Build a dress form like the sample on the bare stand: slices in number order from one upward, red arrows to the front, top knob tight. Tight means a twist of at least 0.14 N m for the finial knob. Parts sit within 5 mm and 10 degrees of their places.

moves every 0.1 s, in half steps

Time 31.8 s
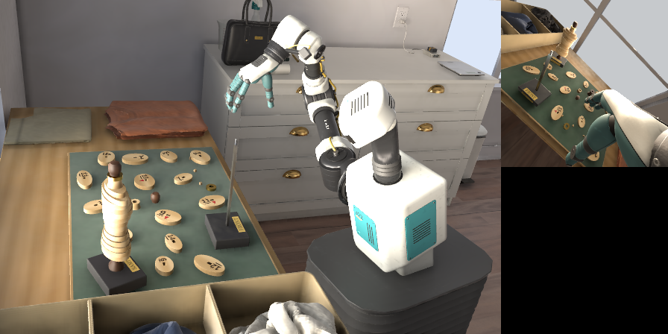C529 R515634580500600500411500454096t515488623i521606624m504606625r487607622l472604602e571642636

R504494497
R504490497e490502502
R506482499e488496504
R506470499500500502500e483488505
R508458499e475480508
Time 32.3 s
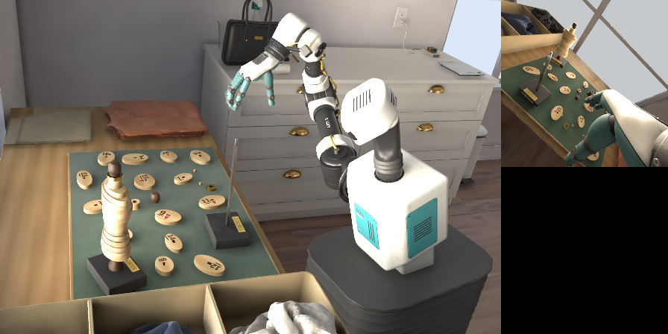C529 R516632580500600500411500454096t515488623i521606624m504606625r487607622l472604602e571641636

R506448499e467472507
R506440497500500500500e487450508
R503434495e525422506
R503434495e529424505
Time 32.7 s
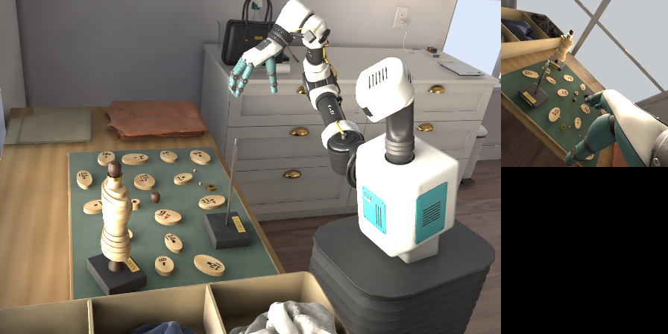C529 R516623581499600500411499454096t515488623i521606624m504606625r487607622l472604602e572630638

R503436495e511434506
R501440494500500502500e501442508
R499442496e501444506
R503442495e501448508
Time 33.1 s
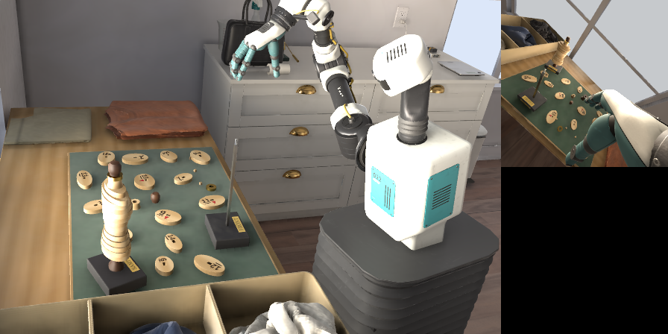C529 R517611581499600500411499454096t515488623i521606624m504606625r487607622l472604602e577615639

R510438498499500504500e499454508
R512438500e493464509
R506444499e485464508
R495454495500500498500e486454504
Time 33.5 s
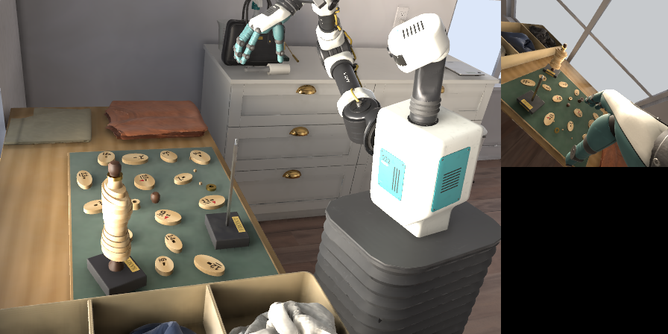C529 R518600581497600499411497454096t515488623i521606624m504606625r487607622l472604602e577605641

R491460491e488452504
R494462491502500498500e488458504
R499458492e488460504
R499450496e503446504
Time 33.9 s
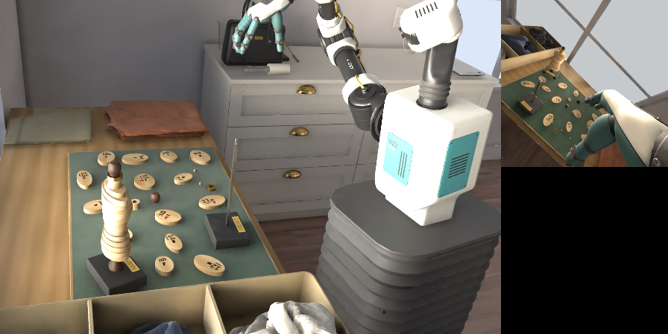C529 R516593581499600500411499454096t515488623i521606624m504606625r487607622l472604602e577595641

R499450496500500500500e505446503
R499452496e501452504
R499454494e497456505
R499452494e507446503
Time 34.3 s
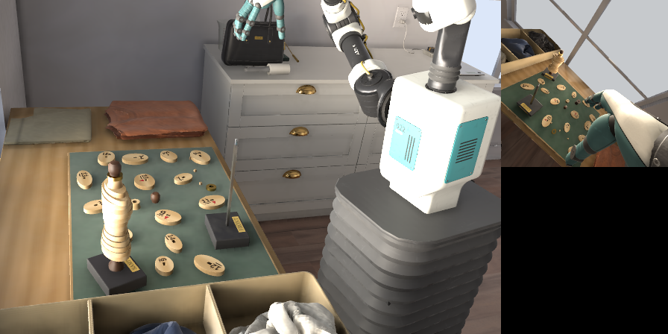C529 R516585581499600500411499454096t515488623i521606624m504606625r487607622l472604602e580584642

R499452494500500498500e511444502
R499456494e496456503
R499462494e464488506
R497474494e450512506
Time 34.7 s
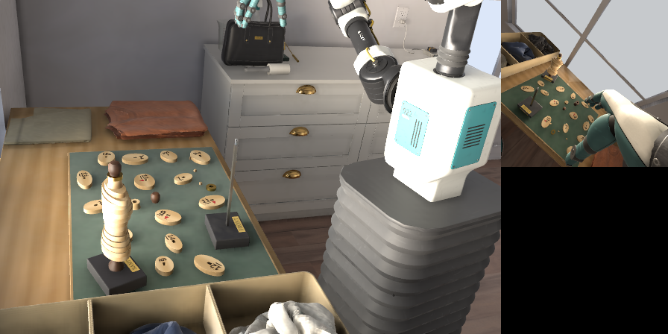C529 R516577581500600500411500454096t515488623i521606624m504606625r487607622l472604602e580574642

Re466512503
Re488506500
R501496494e498502500
Re496502501
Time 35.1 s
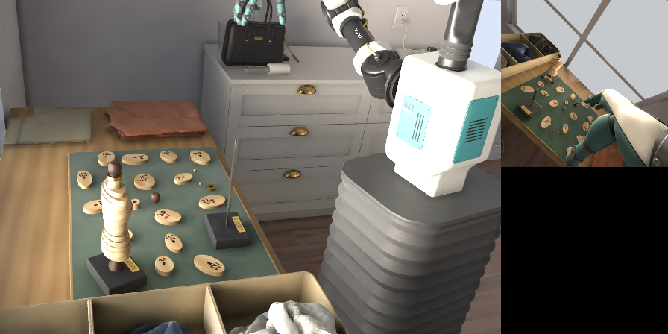C529 R516576580500600500411500454096t515488623i521606624m504606625r487607622l472604602e577575643

Re494504499
Re492504499
Re492504499
Re492504499
B499499501
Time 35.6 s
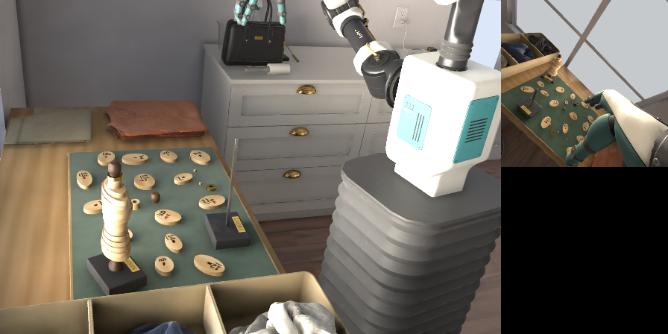C529 R516576580500600500411500454096t515488623i521606624m504606625r487607622l472604602e577575643

B496493505
B491485510
R500496502 B486477515
B482473518
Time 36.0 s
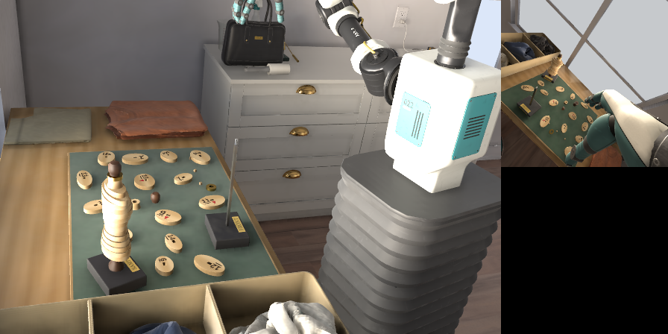C529 R514575584500600500413500451096t515488623i521606624m504606625r487607622l472604602e573576648

B482472519
B484475517
B488481513
B494490507
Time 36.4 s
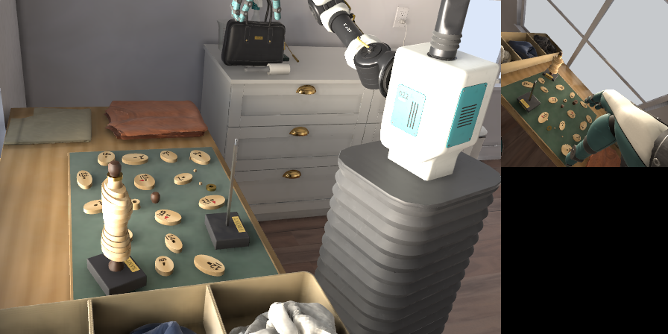C529 R514576592500600499415499448096t515488623i521606624m504606625r487607622l472604602e569576657

hold
hold
hold
hold
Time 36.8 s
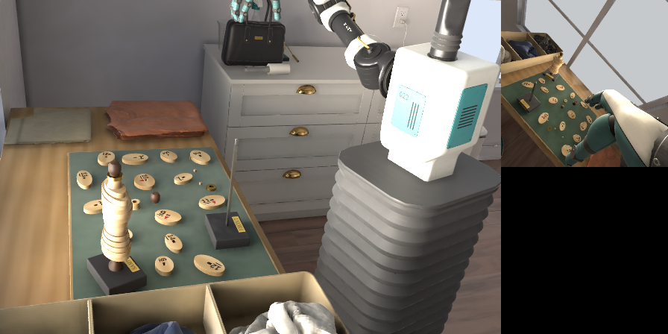C529 R513576590500600500415500447096t515488623i521606624m504606625r487607622l472604602e569576658

hold
hold
hold
hold
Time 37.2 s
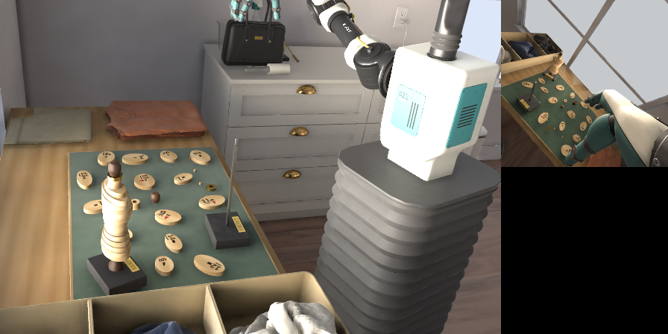C529 R513576591500600500415500447096t515488623i521606624m504606625r487607622l472604602e568576658

hold
Rm500498500
Ri498500500m500481499r500489501l500498501
Ri496500500m500456485r500458494l502476507
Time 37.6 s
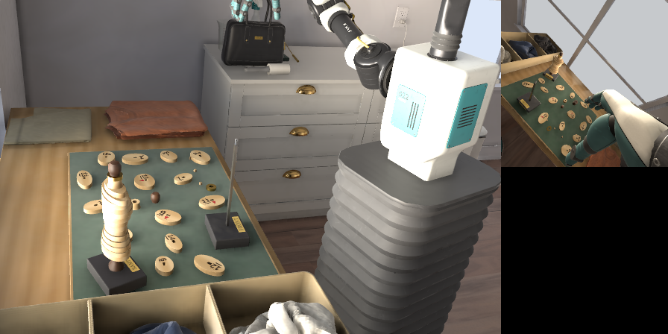C529 R513576591500600500415500447096t515488623i521606624m504602625r487605622l472604602e569576658

Ri495500500m502444462r502436467l506446496
Rm502457456r503448447l507438468
Ri498500500m502481468r502477454l504461454
Rr501496475l502487462
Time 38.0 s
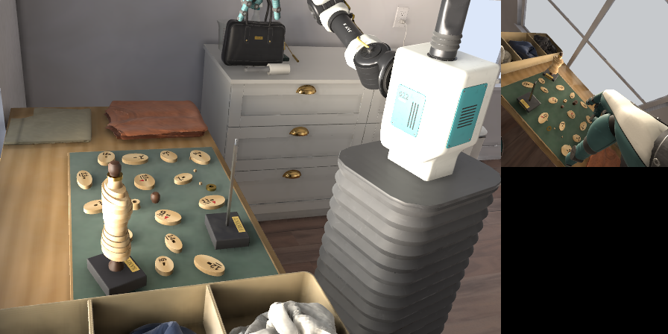C529 R513576591500600500415500447071t515488623i516604624m506544580r490541571l478538570e569576658

Rm500499494r500500493l500501483
Rm500500495r500500498
R498494494r500500498l501500498
R491492493498500500500l501500499
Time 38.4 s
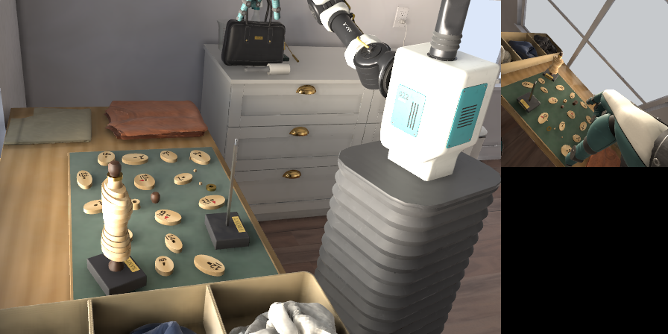C529 R513576591500600500415500447072t515488623i516605624m506544575r490540567l479539560e569576658

R481490490494502502500
R467486487488502503500
R451484484482502503500
R436484481478504504500
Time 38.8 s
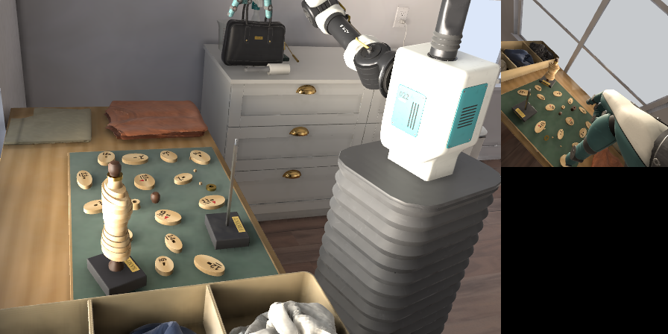C529 R506574589498600491414493449072t515488623i516605624m506544574r490540566l479539560e565578657

R422486478474506504500
R410490477472508504500
R398494478468512505500e431558469
R388502479466514503500e427568464
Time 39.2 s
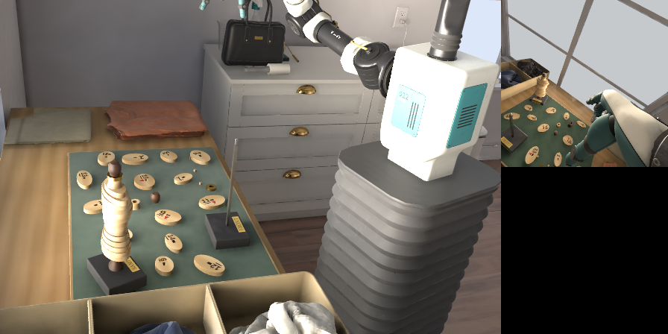C529 R490573586494596474412483455072t515488623i516605624m506544574r490540566l479539560e553586653

R378516482464516501500e430572458
R370532484466520499500e438574455
R366550487466524497500e442578449
R366568487469526494500e447580446
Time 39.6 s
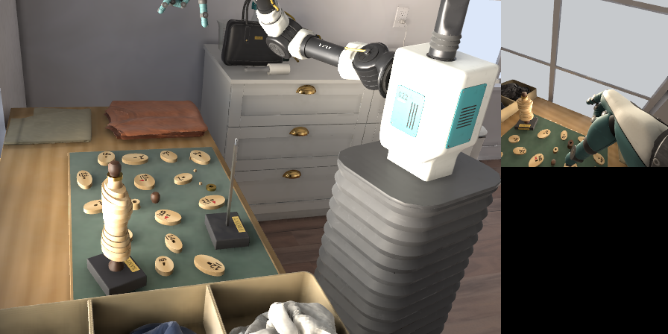C529 R462581584489586451407474475072t515488623i516606624m506544574r490540566l479539560e540601645

R371590488471526492500e457582441
R379610488475528490500
R389628489479528488500
R403642488483528487500
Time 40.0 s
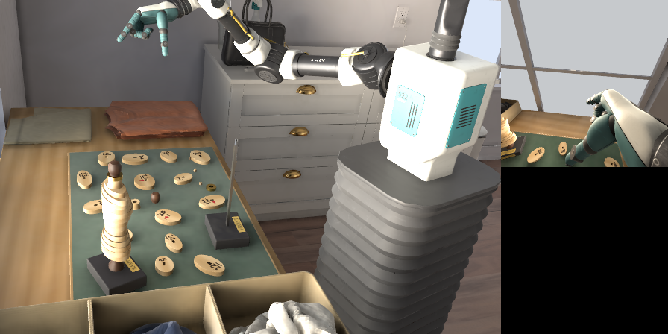C529 R438603582486578439402479495072t515488623i516606624m506544574r490540566l479539560e532618633

R418654485487528485500
R436660483493526485500
R452660480497522484500
R468656479499520486500
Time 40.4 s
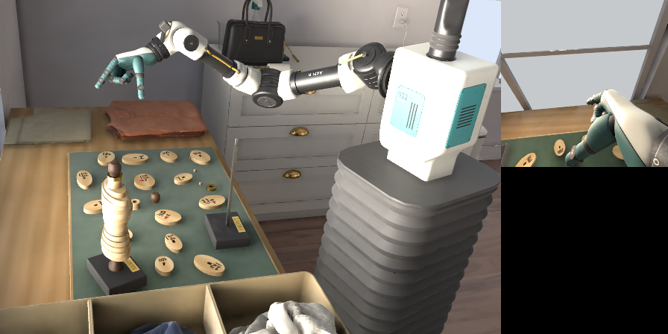C529 R425635579484576437401490512072t515488623i516606624m506544574r490540566l479539560e530634620

R482644479499518488500
R492630481501514488500
R500610480503510490500
R505592482503508490500
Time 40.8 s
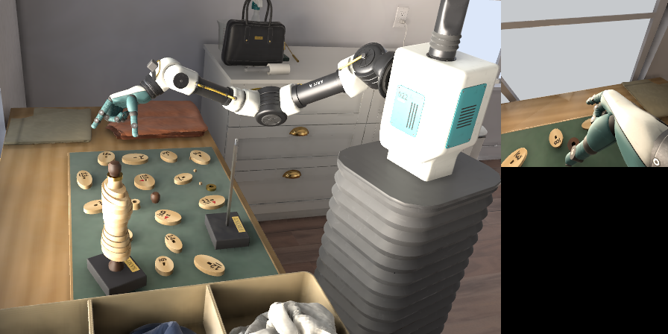C529 R423660576485578439402498520072t515488623i516606624m506544574r490540566l479539560e532645611

R507568485503506494500
R507544491502504496500
R505522494
hold
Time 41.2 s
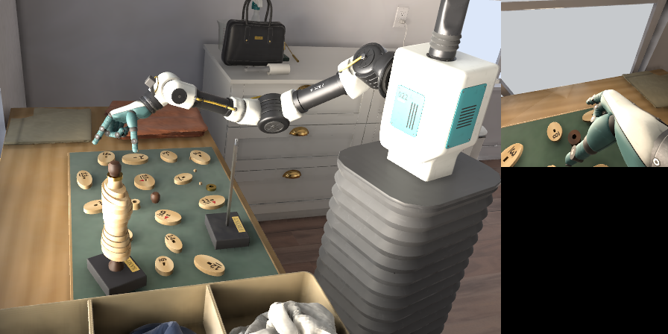C529 R424669574486579440403500523072t515488623i516606624m506544574r490540566l479539560e534649607

hold
R504494500
hold
R504496500t500504501i500496501
R501508492t500512501i499489501
R501524484502502500500t500511501i500488501
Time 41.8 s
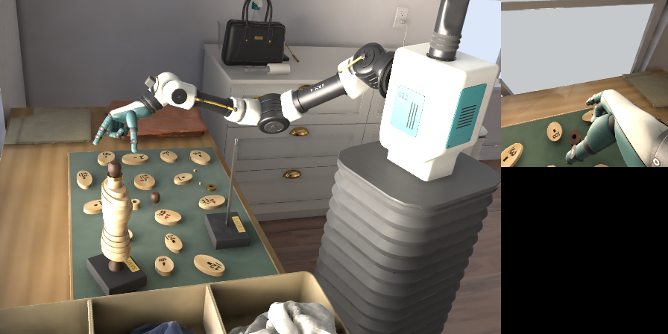C529 R424669574486579440403500523068t515490624i516603625m506544574r490540566l479539560e534649607

R500546476t500513500i500486500
R498560474t500502500i500497500
R498560480t500511501i500489501m500500498r500500498l500500498
R501546488t500505500i500496500m501500500r500501500l500500499
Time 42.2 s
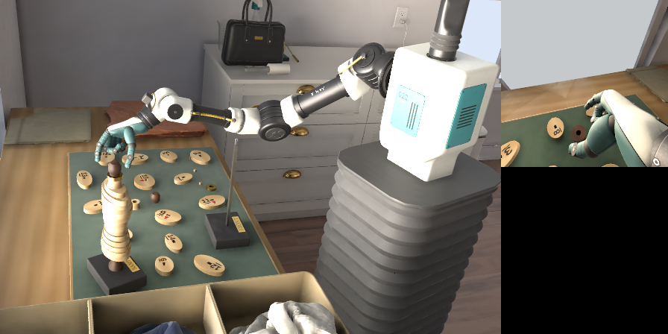C529 R423681569486579440403500523049t515503625i515589625m506544574r490540566l479539560e534652600

R504524496t500515500i500486500m500500498r500500498l500500498
R504508498t500500499i500502499m500500501r500500501l500500501
Ri500504500
hold
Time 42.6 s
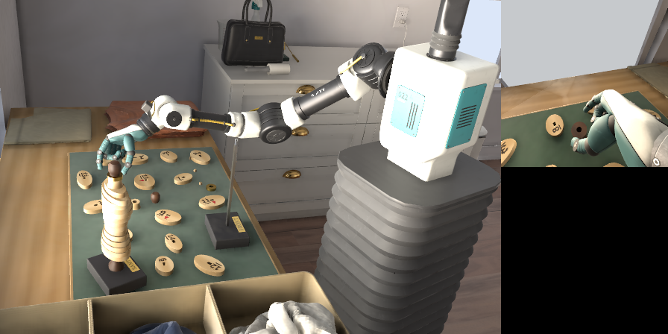C529 R422685569486579441403500524039t515510624i515584625m506544574r490540566l479539559e534653599

hold
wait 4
R504492500
R506490500
hold
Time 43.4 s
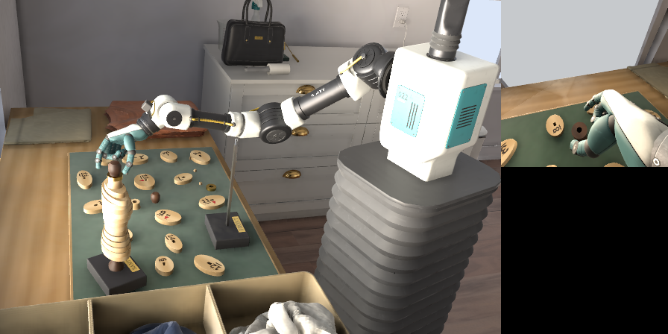C529 R423684569486579441403500524043t515507624i515587625m506544574r490540566l479539560e535653599

hold
hold
R502514496t500506500i500496500
R499532492i500495500
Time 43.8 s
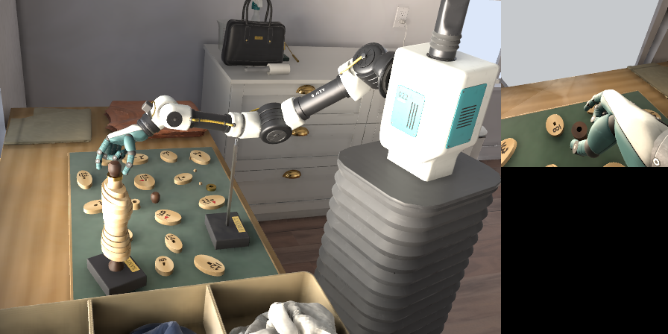C529 R423686569486579441403500524040t515510624i515585626m506544574r490540566l479539560e535653599

R499548490t500506500
R497550492t500504500i500495500
R502548494t500504500i500495500
R502536498i500495500
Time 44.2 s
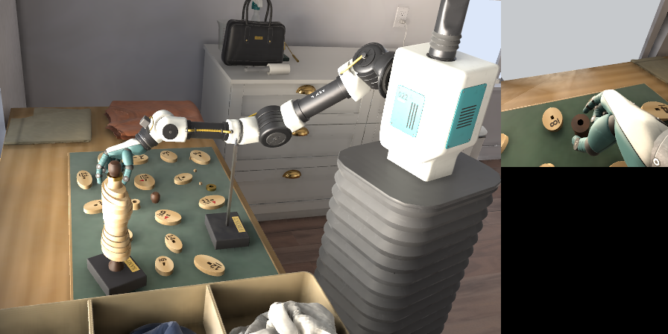C529 R422696567486579440403500524031t515515624i515579626m506544574r490540566l479539560e534654595

R504522500t500503500i500495500
R502510500t500503500i500495500
Rt500504501i500495500
Ri500495500
